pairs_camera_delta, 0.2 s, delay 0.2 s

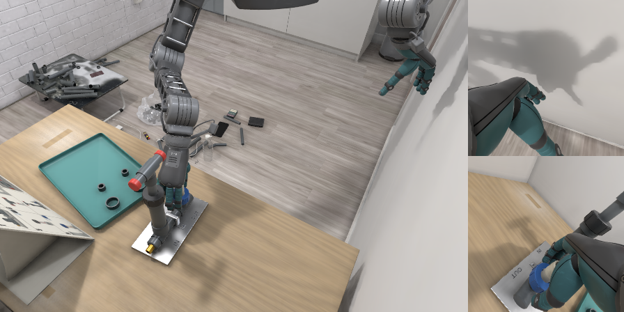R -142 102 857, -6 69 72, -17 70 -69, 59, tips 15 9 125, 24 84 125, 7 84 125, -10 40 65. L 429 -166 822, -11 69 71, -97 9 -24, 96, tips 15 12 123, 21 -106 124, 4 -106 125, -13 -107 122. Base. Camera 766, 5 -70 -71

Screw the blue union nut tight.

R: position x=+1 y=-1 z=-1 rotation rx=+2.4 ry=-34.7 rz=-35.8 grip=+1 thumb thumb_x=+0 thumb_y=+0 thumb_z=+0 index index_x=+0 index_y=+0 index_z=+0 middle middle_x=+0 middle_y=+0 middle_z=+0 ring ring_x=+0 ring_y=+0 ring_z=+0 | L: position x=-1 y=+0 z=+0 | base forward=+0 left=+0 turn_left=+0.0
